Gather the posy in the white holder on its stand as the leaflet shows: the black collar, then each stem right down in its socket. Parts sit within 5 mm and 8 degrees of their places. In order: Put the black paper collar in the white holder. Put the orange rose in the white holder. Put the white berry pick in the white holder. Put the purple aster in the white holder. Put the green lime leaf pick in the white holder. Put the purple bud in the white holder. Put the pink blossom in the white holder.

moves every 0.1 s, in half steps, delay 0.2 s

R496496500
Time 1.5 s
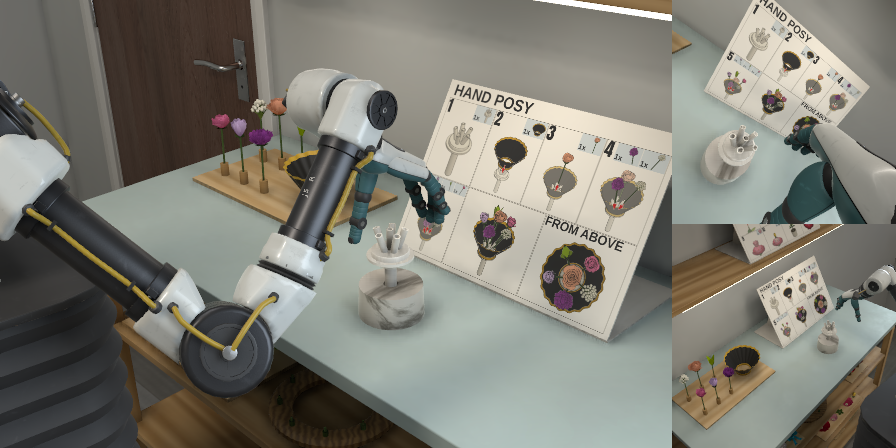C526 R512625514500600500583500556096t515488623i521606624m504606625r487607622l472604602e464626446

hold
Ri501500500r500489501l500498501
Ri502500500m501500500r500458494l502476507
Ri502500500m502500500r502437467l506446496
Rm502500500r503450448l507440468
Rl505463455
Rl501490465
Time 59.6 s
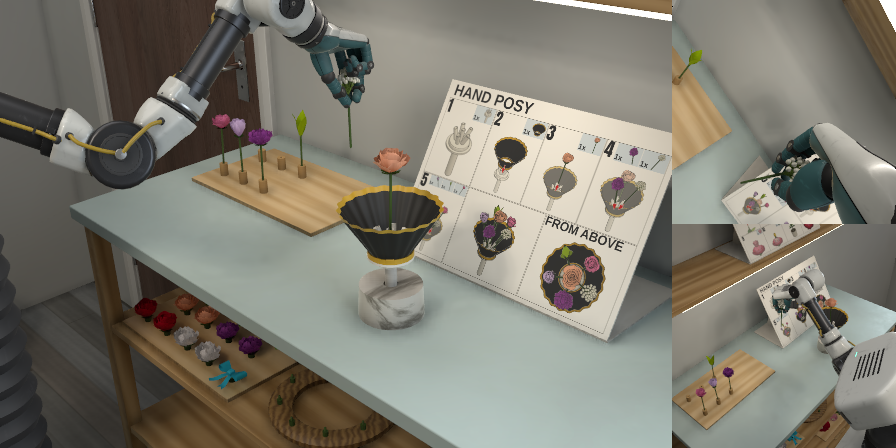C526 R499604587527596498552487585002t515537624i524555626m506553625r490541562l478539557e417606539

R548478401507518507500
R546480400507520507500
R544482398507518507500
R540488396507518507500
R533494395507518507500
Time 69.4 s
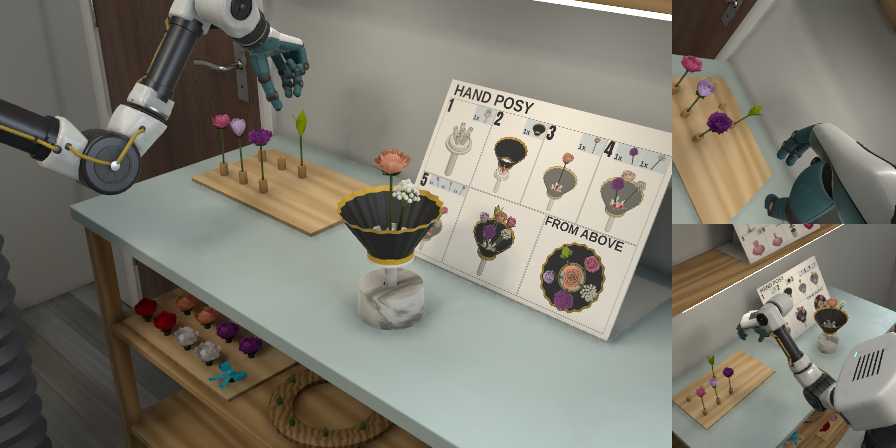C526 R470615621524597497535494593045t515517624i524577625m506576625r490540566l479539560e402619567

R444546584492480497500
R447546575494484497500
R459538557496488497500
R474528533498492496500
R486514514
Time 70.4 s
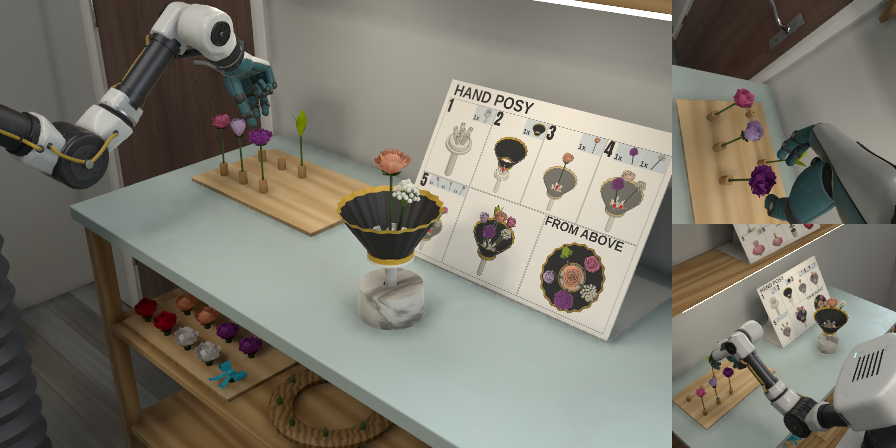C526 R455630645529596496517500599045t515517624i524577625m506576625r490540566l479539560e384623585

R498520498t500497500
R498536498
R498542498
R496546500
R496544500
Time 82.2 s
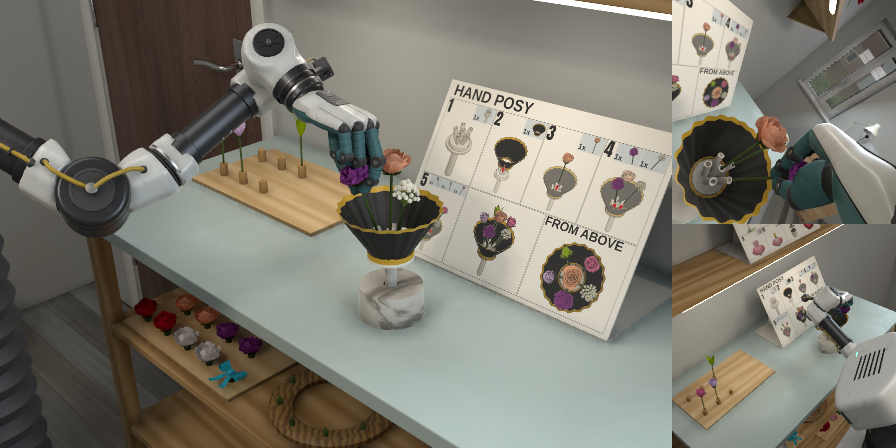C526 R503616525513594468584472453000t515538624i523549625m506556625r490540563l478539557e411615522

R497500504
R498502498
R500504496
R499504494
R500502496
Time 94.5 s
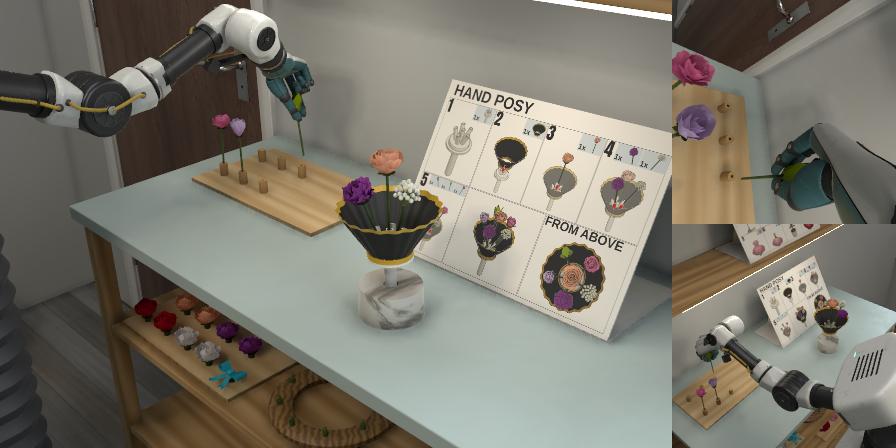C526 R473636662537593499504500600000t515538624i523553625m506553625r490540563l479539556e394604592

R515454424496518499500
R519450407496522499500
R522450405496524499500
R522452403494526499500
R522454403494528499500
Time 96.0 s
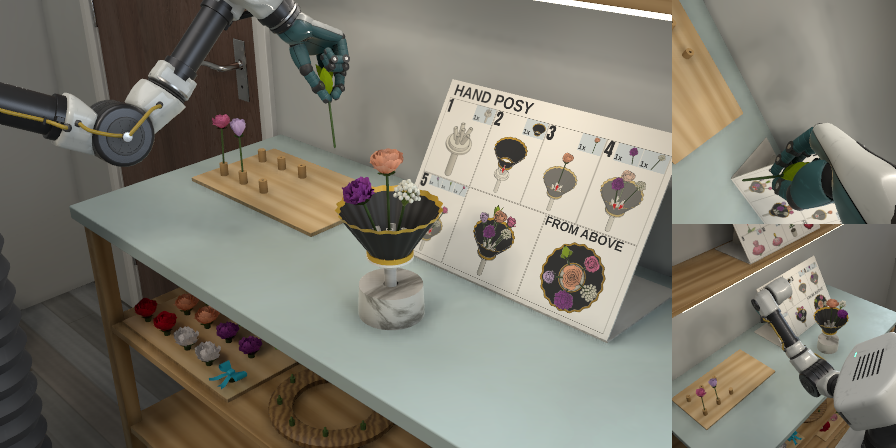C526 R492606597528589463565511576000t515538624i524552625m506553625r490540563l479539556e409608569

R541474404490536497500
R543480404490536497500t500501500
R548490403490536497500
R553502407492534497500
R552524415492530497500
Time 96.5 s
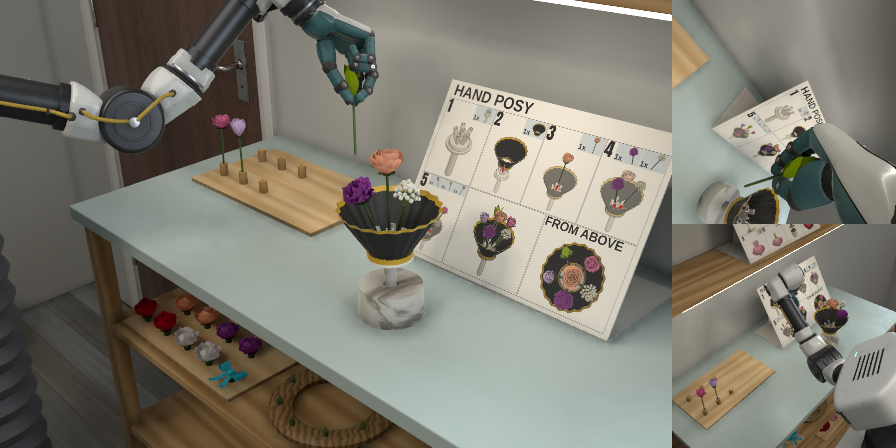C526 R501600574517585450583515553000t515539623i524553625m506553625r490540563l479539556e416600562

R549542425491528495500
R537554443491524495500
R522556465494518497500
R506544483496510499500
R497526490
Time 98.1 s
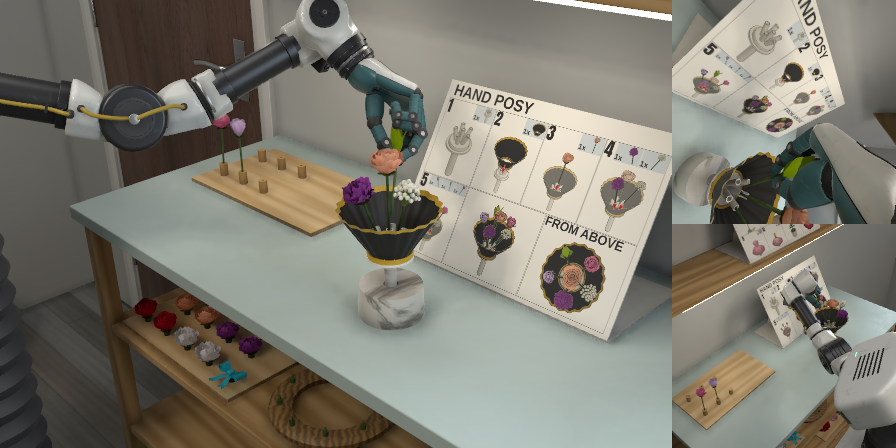C526 R516614547502582443597512521000t515539624i524553625m506553625r490540563l479539556e420597553

R494496499511500495500
R494498497508498497500
R494496499506498497500i500499500
hold
hold
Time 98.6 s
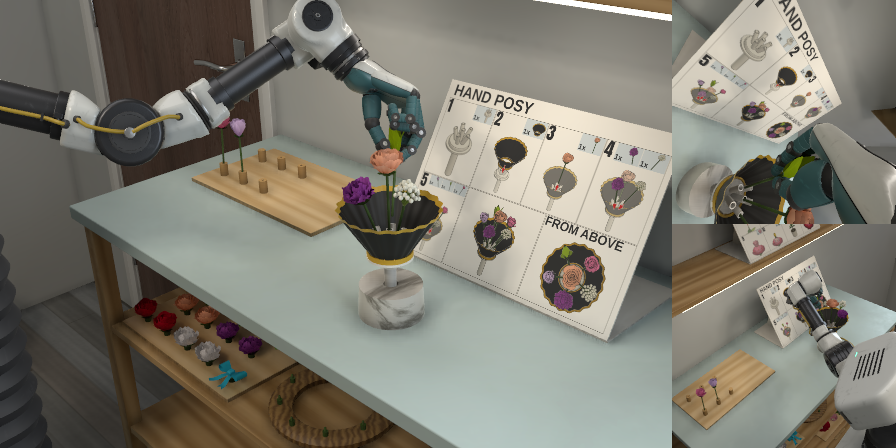C526 R516614547506587451597507523000t515539624i523552625m506553625r490540563l479539556e419601548

hold
R496498500500502502500
R496498499500502504500
R496498499
R496500499
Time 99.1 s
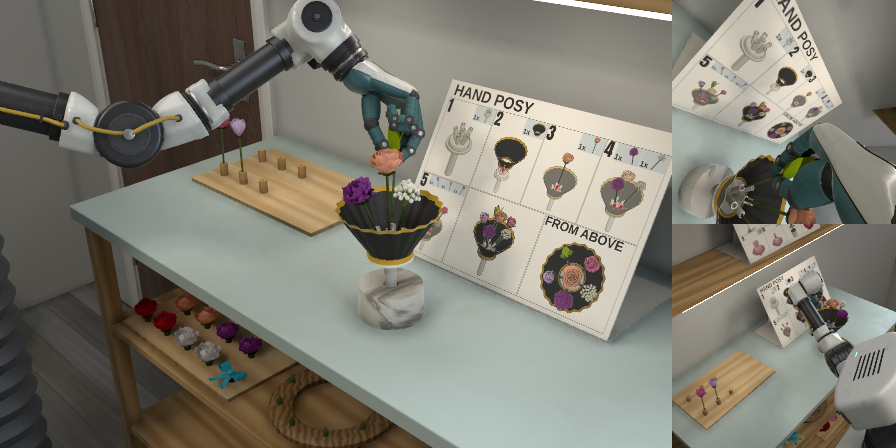C526 R515614547505588452597506522000t515539624i524552625m506553625r490540563l479539556e419601548

R496502497
R498502496
R498500496502500500500
R498500496
R498500496
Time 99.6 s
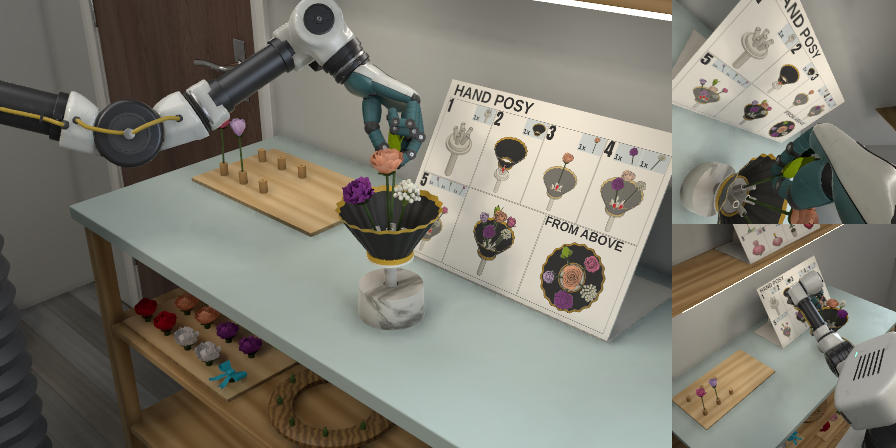C526 R516616547504588452597508522000t515539624i524552625m506553625r490540563l479539556e419601548

R496500499
R496502499
R496504499
R496502499
hold
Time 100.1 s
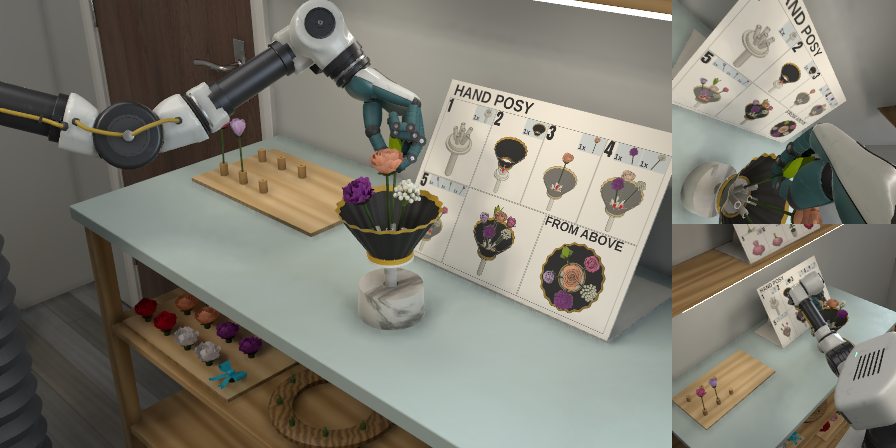C526 R516617546504588453597507522000t515539624i524552625m506553625r490540563l479539556e419602547

hold
hold
hold
R494494499
hold
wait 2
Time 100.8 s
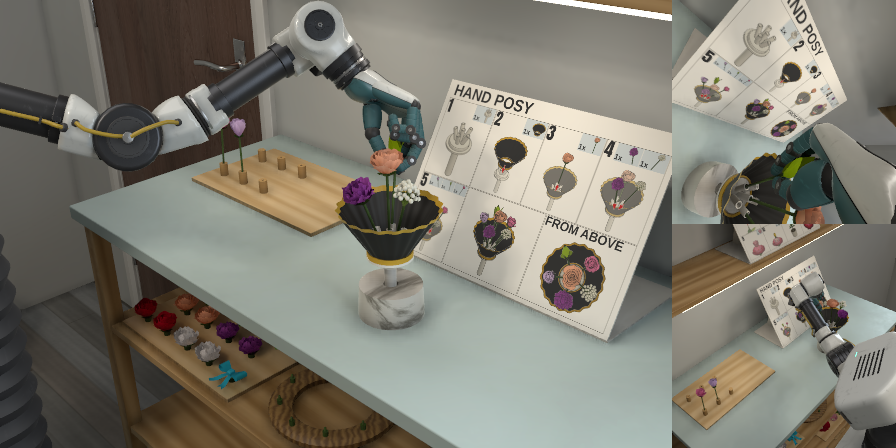C526 R515617546504588453597507522000t515539624i524552625m506553625r490540563l479539556e419602546

R496504497
R493512495
R493518493
R495516493
R495514493
R495508495
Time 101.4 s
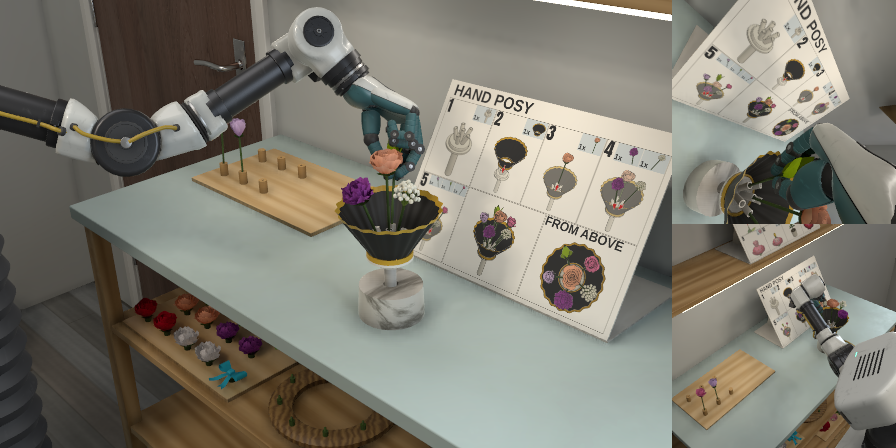C526 R515620545504588453597507522000t515539624i524552625m506553625r490540563l479539556e418604545

hold
R496498500
hold
hold
hold
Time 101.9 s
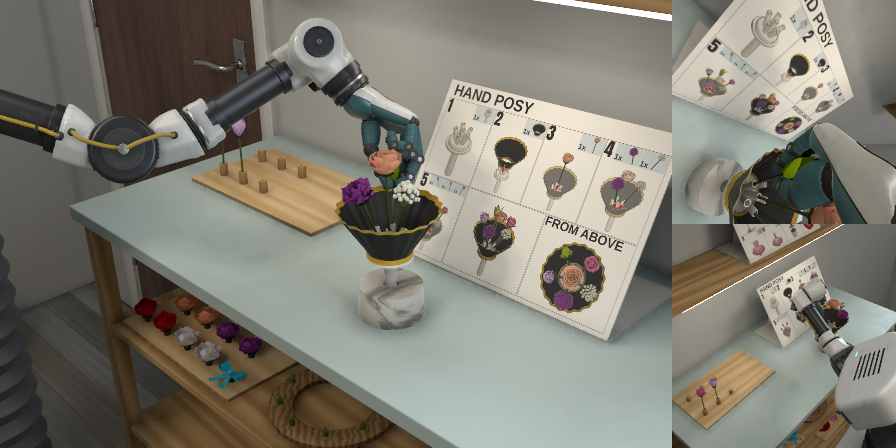C526 R515623544504588453597507522000t515539624i524552625m506553625r490540563l479539556e417606543

hold
Rt500501500
hold
Rt500499500i500501500
Rt500497500i500503500m500503500
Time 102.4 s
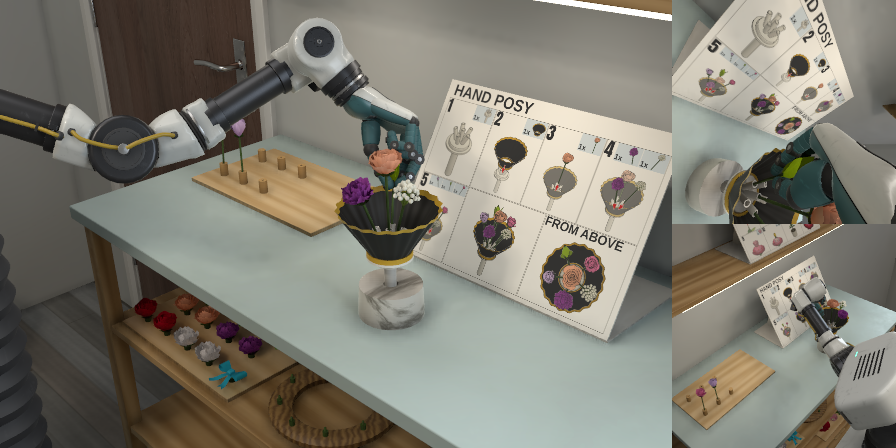C526 R515623544504588453597507522000t515539624i524552625m506553625r490540563l479539556e417606543

Rt500495500i500505500m500505500
Rt500489500i500514500m500512500r500500501l500500501
Rt500484500i500519500m500518500r500500502l500500502
Rm500515501
Rt501492500r500500502l500500502
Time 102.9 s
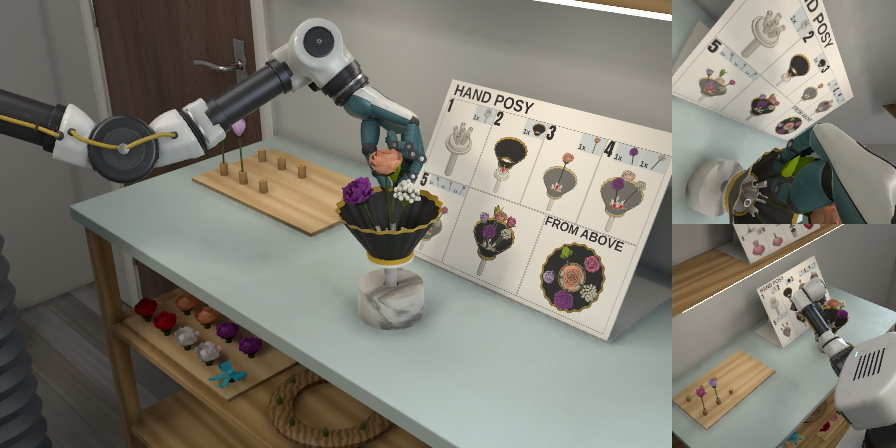C526 R515623544504588453597507522010t514533624i524558625m506559624r490540563l479539557e417606543

hold
hold
hold
Rl501500500
R496486502
R499468508
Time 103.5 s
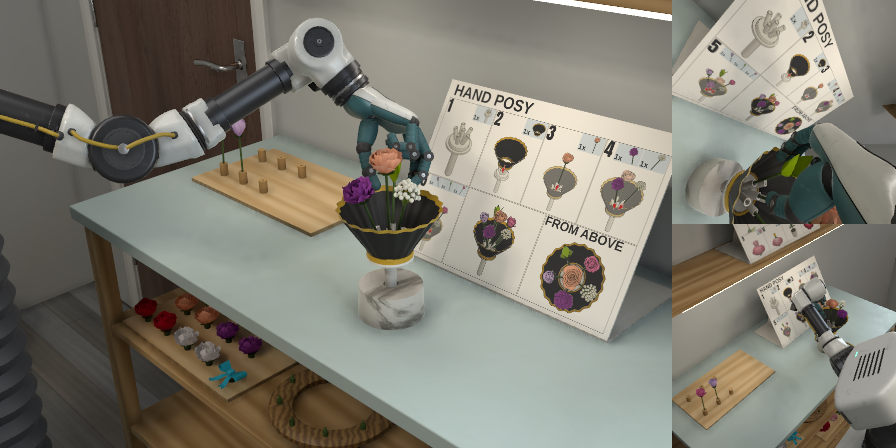C526 R515623544504588453597507522039t515520624i524574625m506574625r490540566l478539559e417606543

R500448518
R501434524
R499430526
R495430527502496500500
R479438539504488500500
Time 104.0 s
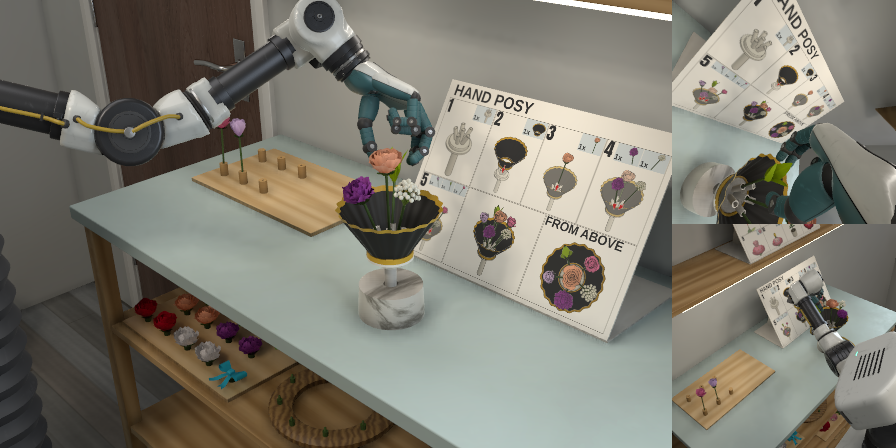C526 R516613548504588453597507522039t515520624i524574625m506574625r490540566l479539559e419601548

R459446559508478499500
R445460579512470499500
R445474589514466496500
R449490591514464496500
R454502586514464496500
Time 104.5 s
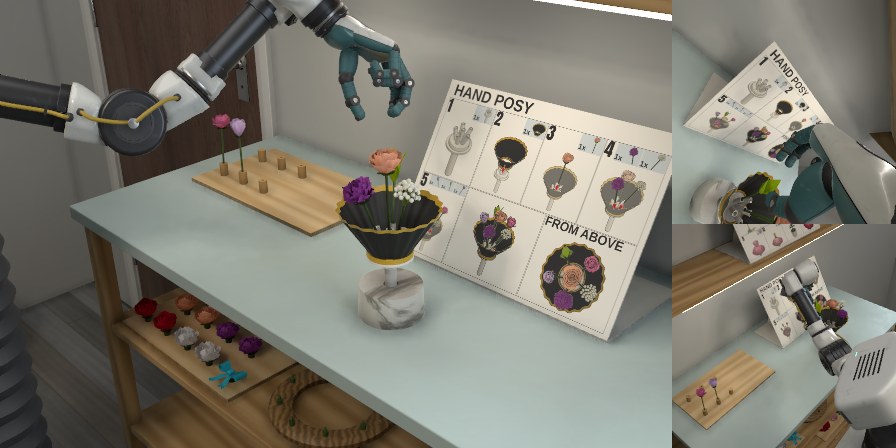C526 R508600562512591460592504538039t515520624i524574625m506574625r490540566l479539559e419598553

R458508582514462496500
R463512577511462495500
R465514575509462495500
R466516571509462495500
R468516568509462493500
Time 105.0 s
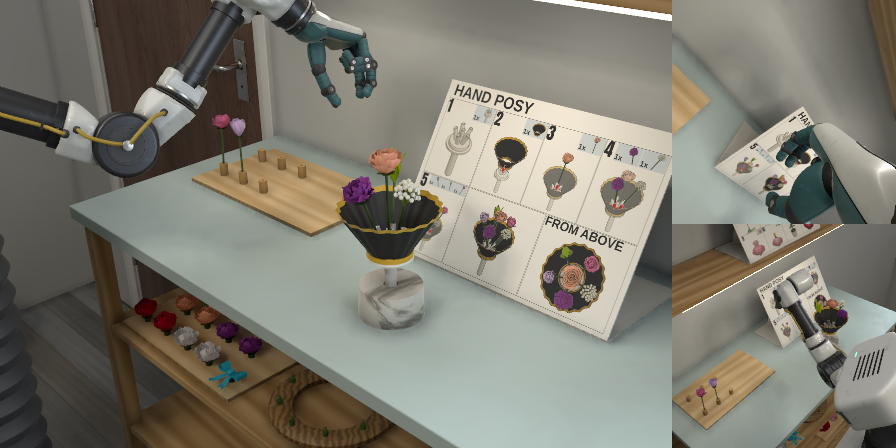C526 R499602584527593476575495566039t515520624i524574625m506574625r490540566l479539559e415608554

R470518564509462493500
R469518562507462493500
R471518560505462493500
R471518558505462493500
R471518558505462491500
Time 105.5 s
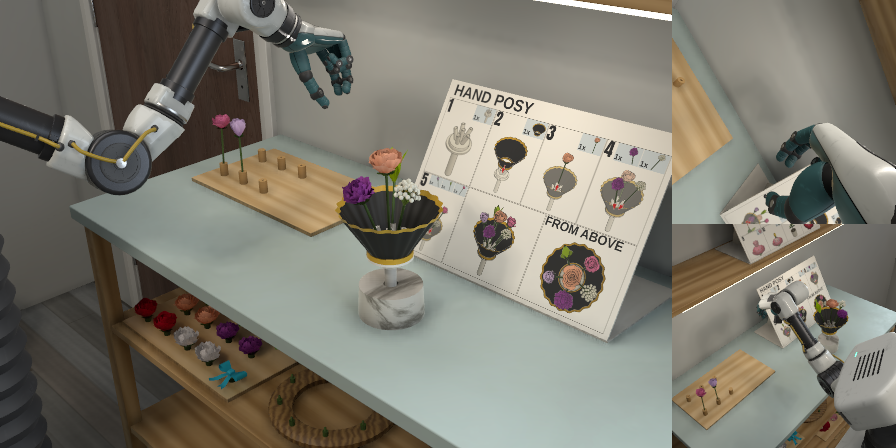C526 R492607602538592493549487586039t515520624i524574625m506574625r490540566l479539559e410615554

R470518554503462492500
R470518554503462492500
R470518552501462492500
R468520552501462492500
R468518548499462492500
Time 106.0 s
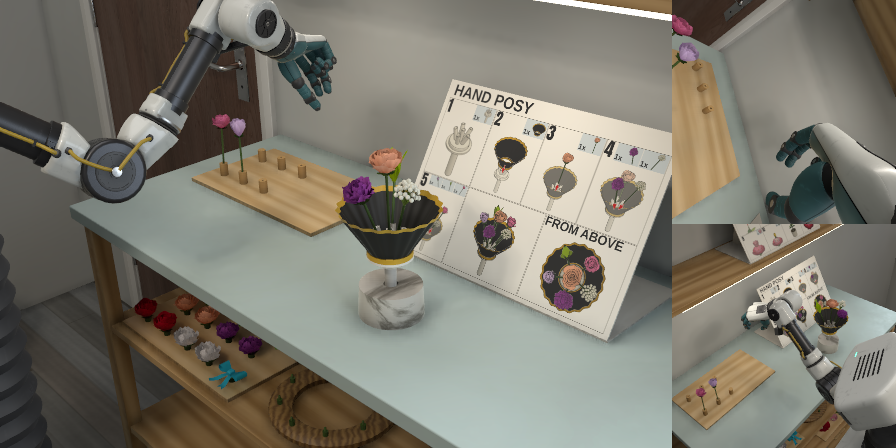C526 R485613617544589509516482597039t515520624i524574625m506574625r490540566l479539559e407618556

R468518548497462494500
R468516548497460494500
R466516549497460494500
R463516547495462495500
R463516545495462495500
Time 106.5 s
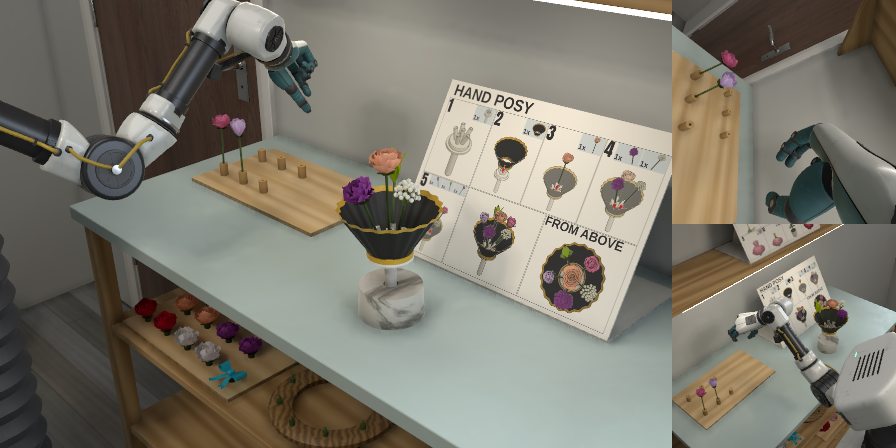C526 R478618630544587523481484597039t515520624i524574625m506574625r490540566l479539559e405619560

R461516545493462495500
R461514543493462495500
R457512544492462497500
R457512540492462497500
R454510538492462499500
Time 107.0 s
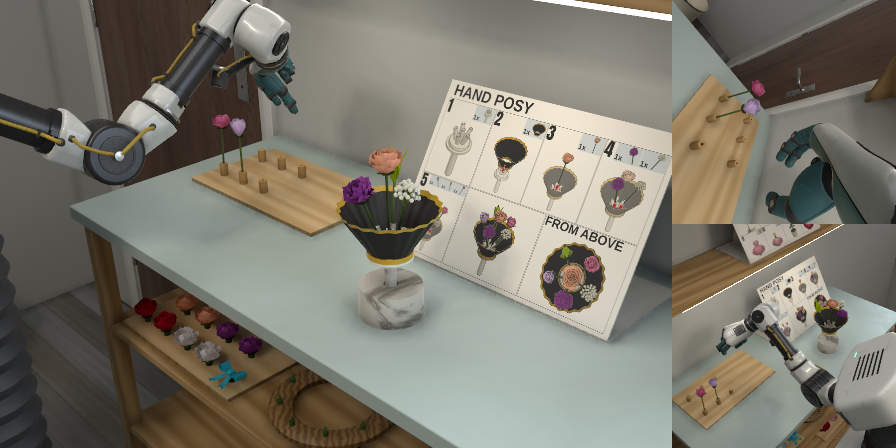C526 R468623642538586532449491586039t515520624i524574625m506574625r490540566l479539559e404616569

R450510538490462499500
R448508537490462499500
R444510535488462501500
R441508529488464503500
R441508525488466503500
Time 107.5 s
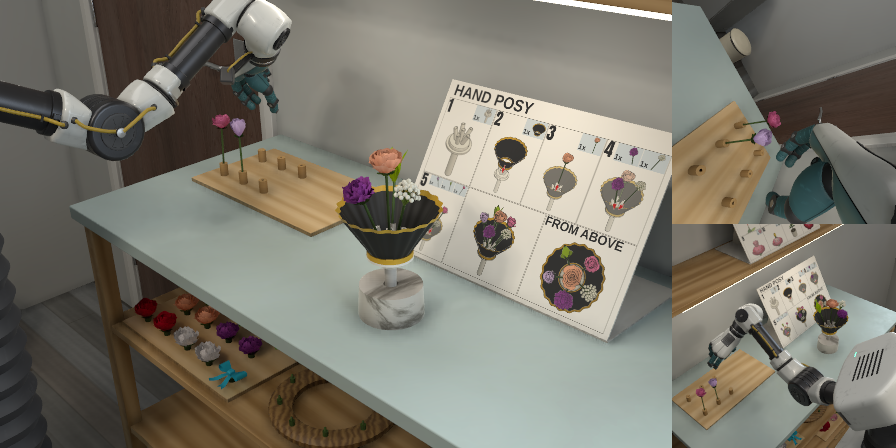C526 R458627651529589536426497567039t515520624i524574625m506574625r490540566l479539559e402610579

R448508519490470503500
R461510513492478503500
R476506505494488501500
hold
R496498499
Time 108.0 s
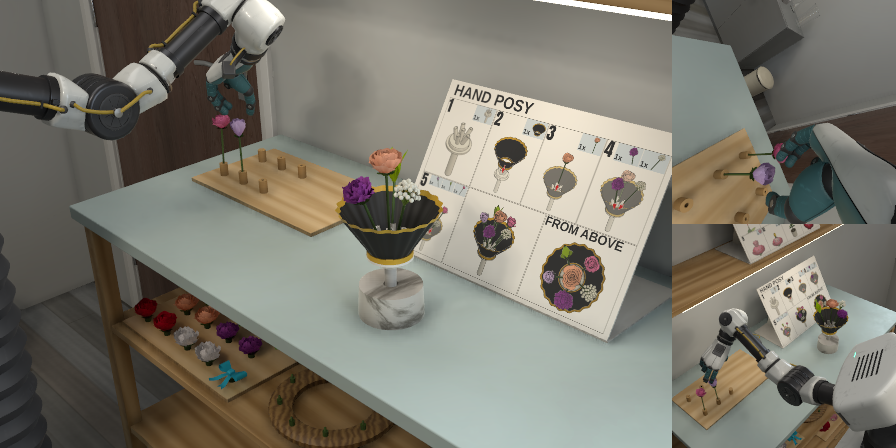C526 R444630657516593534410500543039t515520624i524574625m506574625r490540566l479539559e399604588

hold
hold
R496496500
R496500500t500498500i500503500m500502500
R496514500500498500500
R494532499502498502500t500498500i500502500m500502500
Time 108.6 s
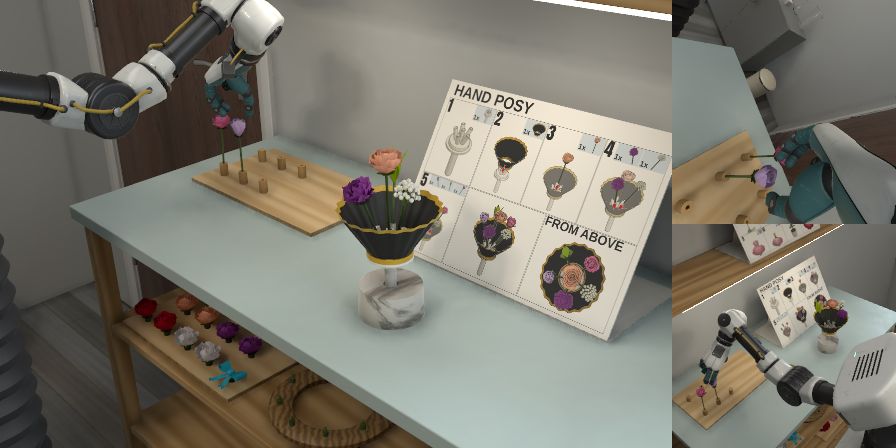C526 R444631657516593533409500542039t515520624i524574625m506574625r490540566l479539559e398604588

R496548499
R498554500
R498550500
R496536500
R496516500
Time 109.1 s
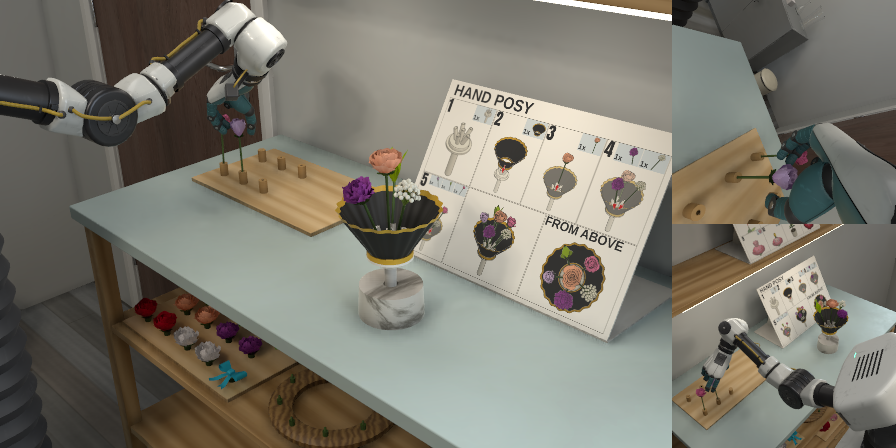C526 R444642657515593534409499541043t515518624i524576625m506576625r490540566l479539559e398606587

hold
R496498499
hold
Rt500505500i500495500m500495500
hold
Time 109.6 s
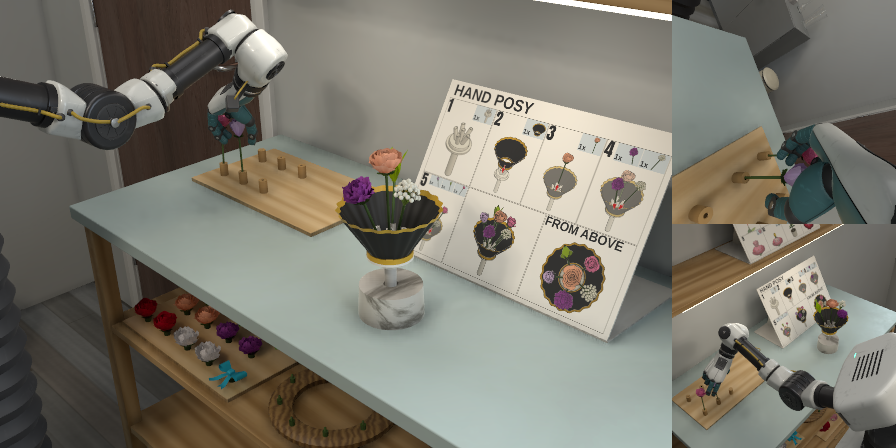C526 R443645657515593535409499541043t515518624i524576625m506576625r490540566l479539559e397608587

Ri500495500m500495500
Rt500504500i500495500m500495500
Ri500496500m500495500
Rt500503500i500495500m500495500
Rt500503500i500495500m500494500
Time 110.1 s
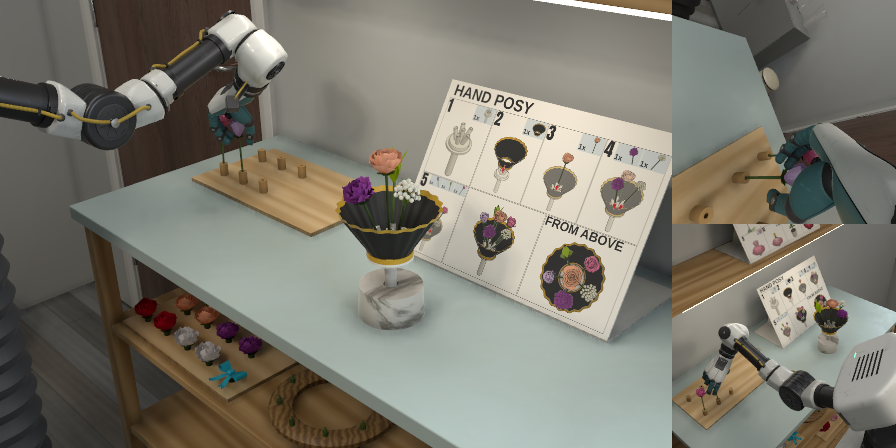C526 R443645657515593534409499541030t515524624i524569625m506569626r490540566l479539559e397608587

Rt500504500i500495500m500494500
Rt500504500i500495500m500494500
Rt500504500i500495500m500494500
Rt500504500i500495500m500494500
Rt500504500i500495500m500499499
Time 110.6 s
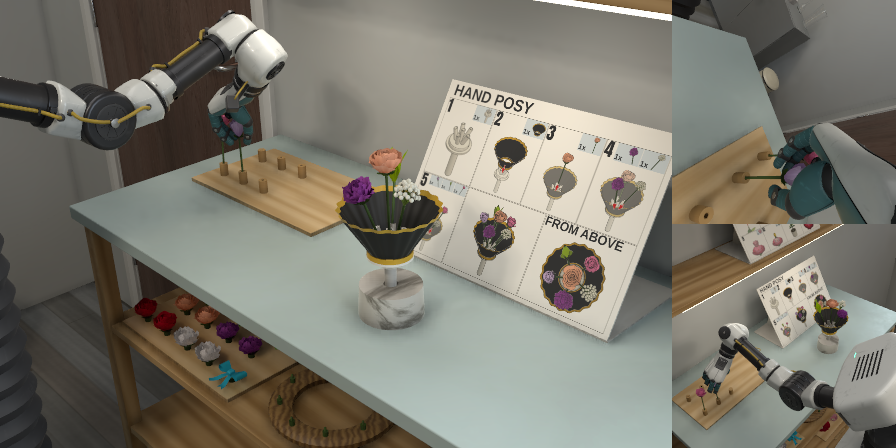C526 R443645657515593534409499541017t515529624i524561625m506560626r490540566l479539559e397608587

Rt500504500i500495500
Rt499505500i500495500
Rt499505500i500495500
Rt500503500i500496500
Rt500502499i500499499m500498499r500500499
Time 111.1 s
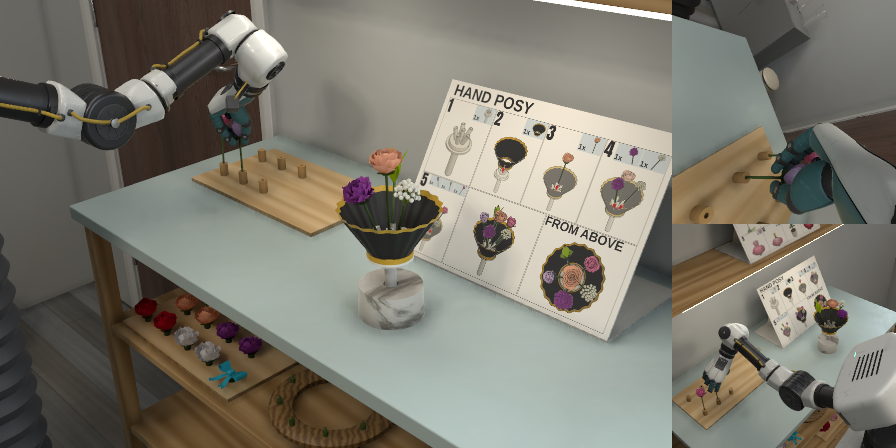C526 R443645657515593534409499541007t515534625i524554626m507559625r490540566l479539559e397608587

Rr500500498l500500498
R496494500t500503499i500499499m500495499
R496484500r500500498
R496470500l500500499
R498456498m499497499
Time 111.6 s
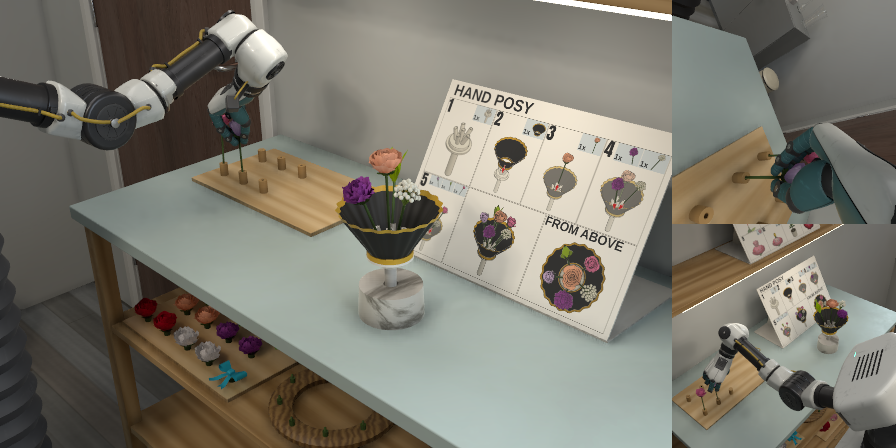C526 R443645657515593534409499541004t515535624i524551625m507558625r490540564l479539558e397608587

R498452498
R498454498
R496466500
R496480500
hold
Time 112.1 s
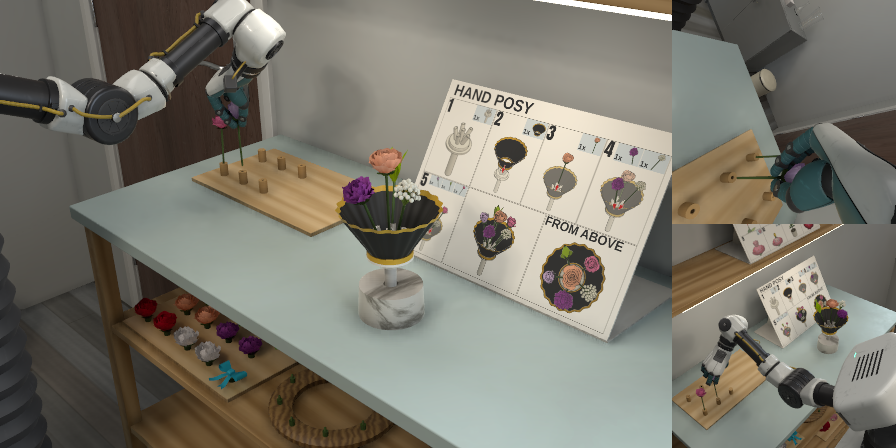C526 R443635657515593535409499541003t515536624i524550624m506558625r490540563l479539557e398606587

hold
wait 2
R506492485500500498500
R518486468501502496500
R539486441503504494500
R551488421503504492500
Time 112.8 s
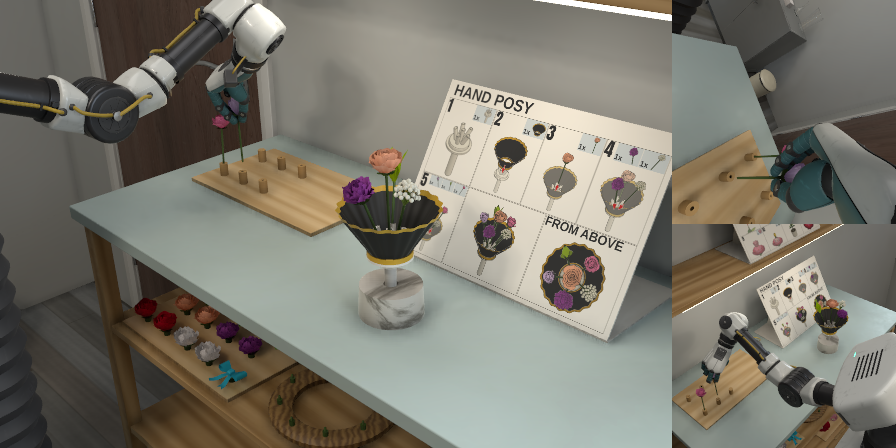C526 R444634656515593534409500541003t515536624i524550624m506558625r490540563l479539557e398605587

R559488408505506489500
R557484404504506487500
R554480403504508485500
R550474403504510485500
R548472401506510485500
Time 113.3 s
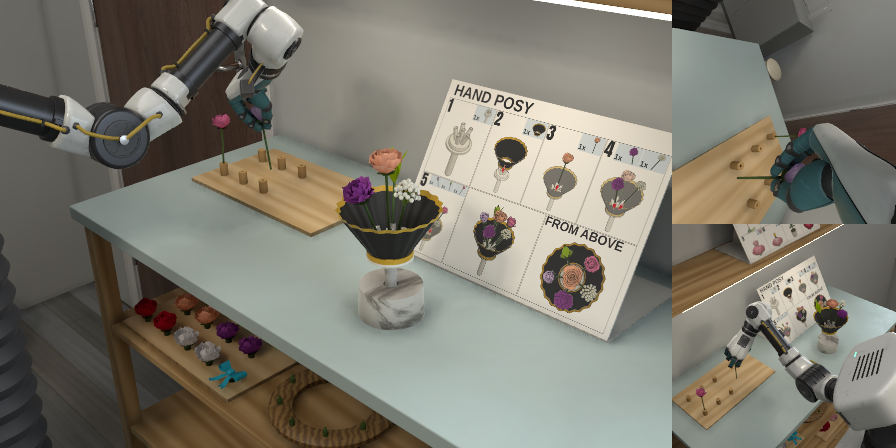C526 R458631637524590537411505546003t515536624i524550624m506558625r490540563l479539557e405611573

R546468402506510485500
R542464402504512485500
R540458402502514486500
R538456403502514486500
R536454401501514488500
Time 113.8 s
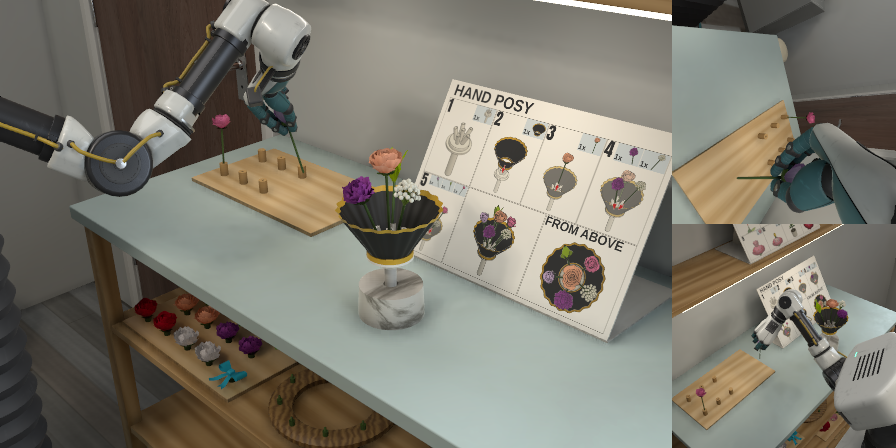C526 R471624611539584538417515554003t515536624i524550624m506558625r490540563l479539557e412613549

R534450401499516488500
R530448404499516490500
R529448406497516490500
R528446404493516493500
R526446404491518495500
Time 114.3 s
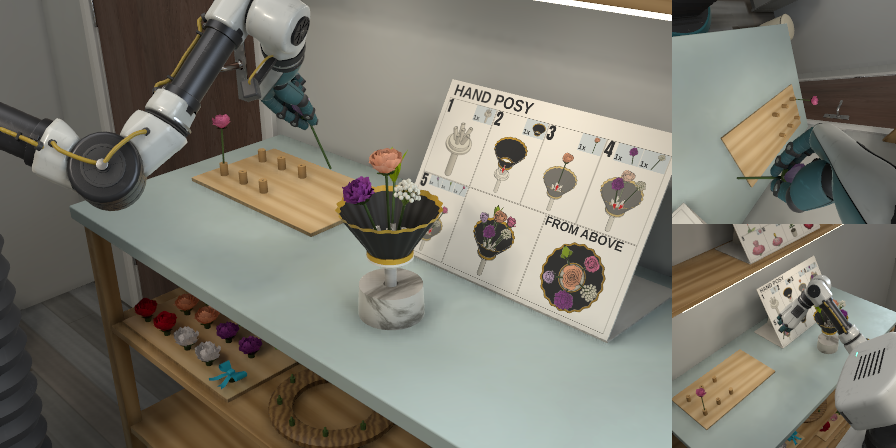C526 R483611584554578531428524565003t515536624i524550624m506558625r490540563l479539557e416607525

R524450402489518495500
R524456400486518498500
R522470403484516500500
R524498414484514500500
R524530433484512502500
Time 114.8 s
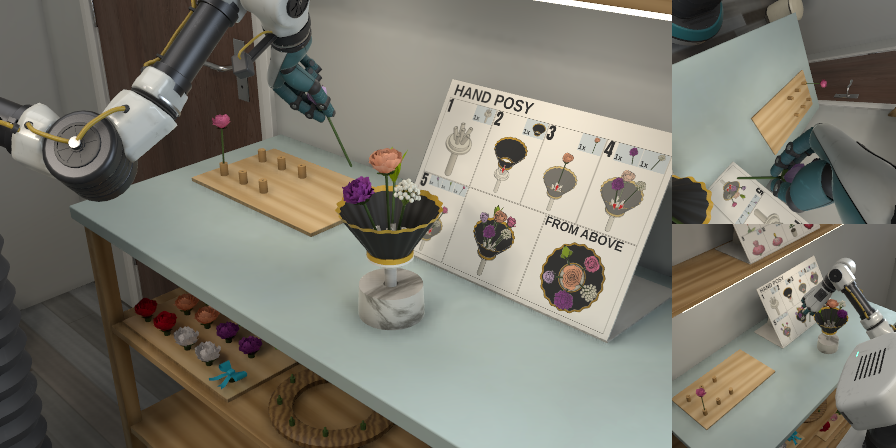C526 R490600558560578515440533573003t515536624i524550624m506558625r490540563l479539557e417594508

R523552455484510502500
R521558473486508502500
R514548486
R509530493
R501510496
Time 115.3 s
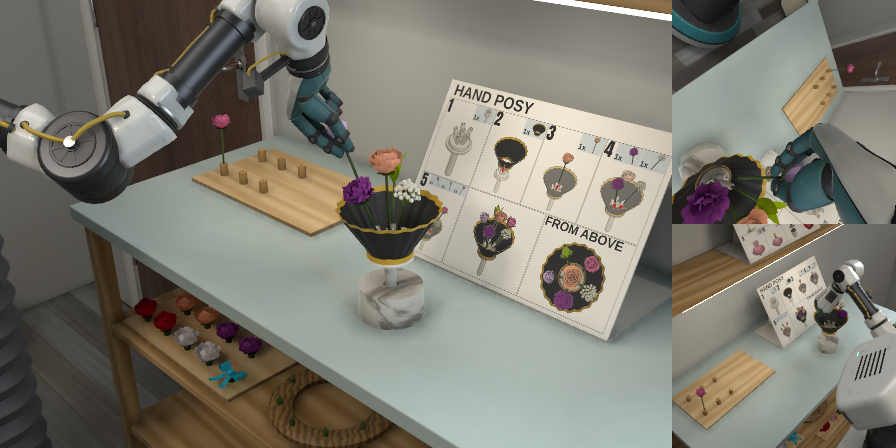C526 R497610544560580499446541573003t515536624i524550624m506558625r490540563l479539557e416594506

hold
hold
R496496500
hold
R498500498
R497502494498502502500
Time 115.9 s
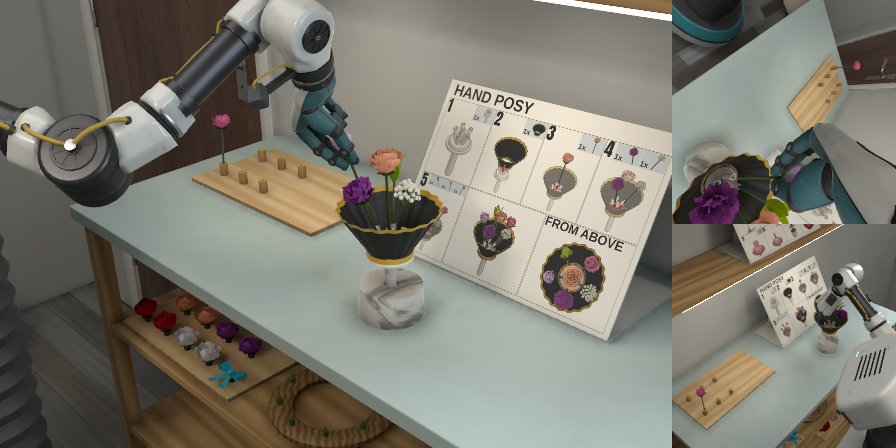C526 R498613543560580499446541573003t515536624i524550624m506558625r490540563l479539557e416595506

R497502494
R496502499
R498502502
R500502502
R500502502
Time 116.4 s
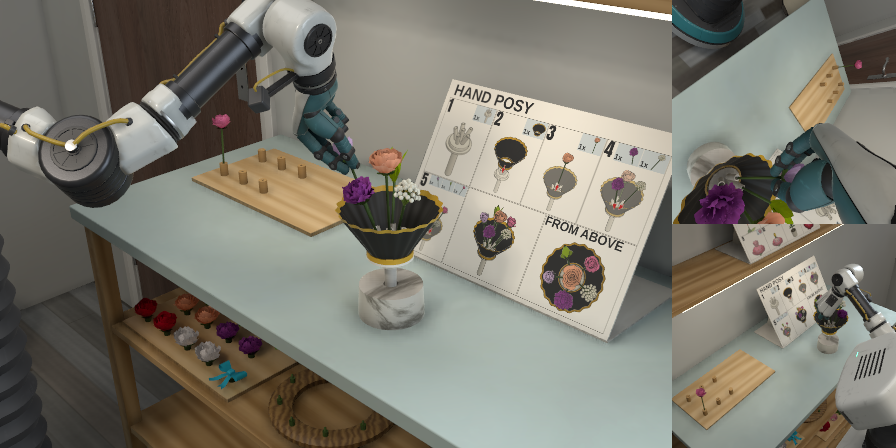C526 R498614542559581498446541573003t515536624i524550624m506558625r490540563l479539557e416595507

R500504502
R498504502
R498502502
R498502500
R498502498
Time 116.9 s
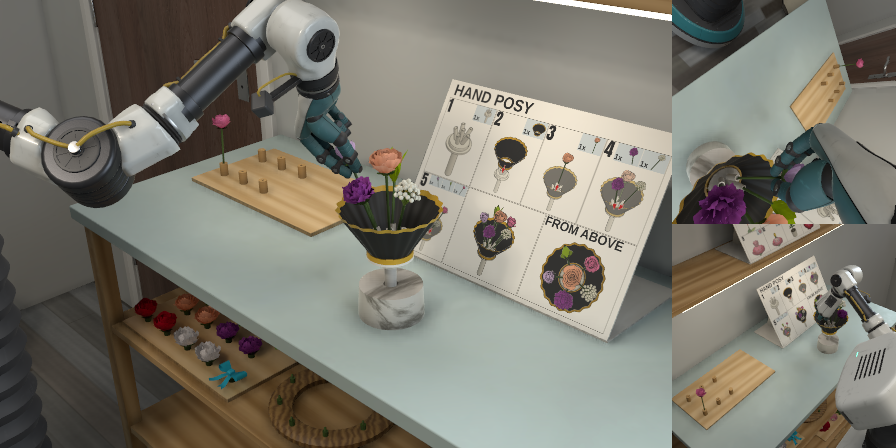C526 R499616542559581498446541574003t515536624i524550624m506558625r490540563l479539557e416596508

R498500498
hold
hold
hold
R501500494504500503500
R505504489509498507500
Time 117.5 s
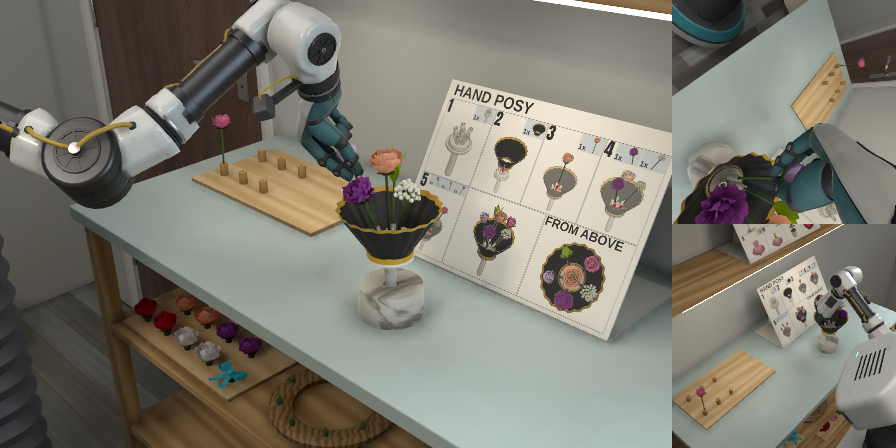C526 R499617542559581498446541573003t515536624i524550624m506558625r490540563l479539557e416597508

R508508485513498508500
R508512485513498506500
R506514487
R503512494
R500506498500500500500
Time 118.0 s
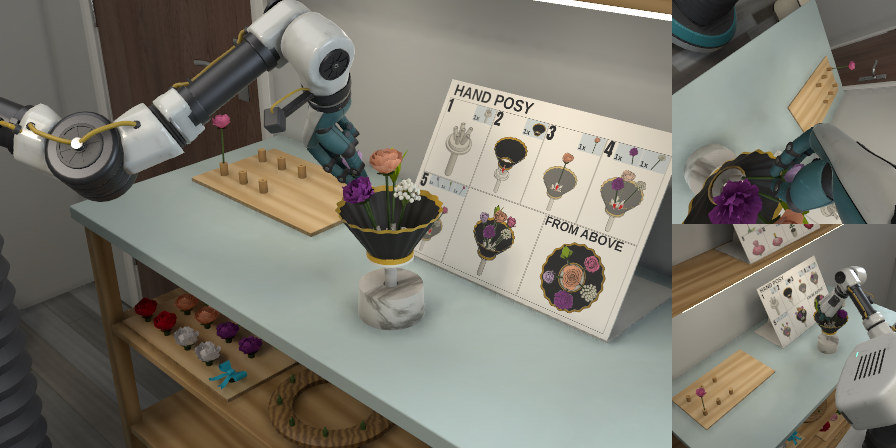C526 R501619540555583504444534575003t515536624i524550624m506558625r490540563l479539557e417595509

hold
hold
hold
Rt499501499m500499499
Rt500501500m500499500
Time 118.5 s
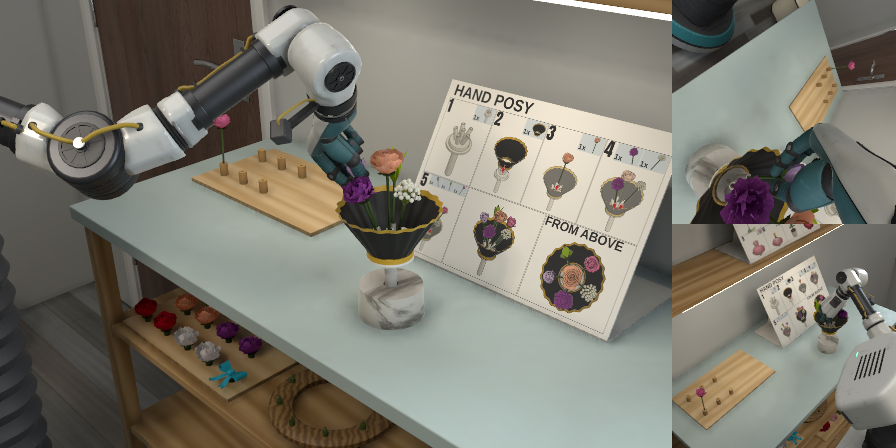C526 R502621539554584506443532576003t515536624i524550624m506558625r490540563l479539557e418595510

Rt500498500i500502500m500502500
Rt500496500i500504500m500504500
Rt500492500i501512501m500508500
Rt500485500i500516501m500515500r500500502l500500502
Rt500488500i500518501m500512500
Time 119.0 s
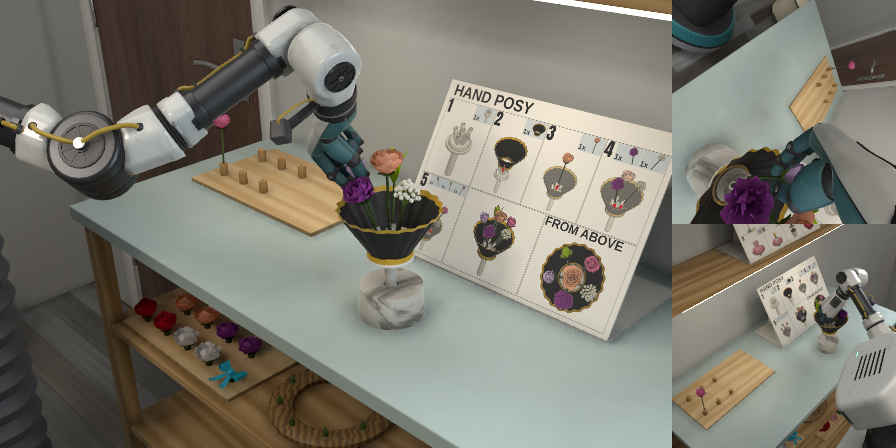C526 R502621539554584506443532576007t515534624i524552624m506560625r490540563l479539557e418595510

Rr500500502
Rl500500501
Ri500502500r500500501
hold
hold
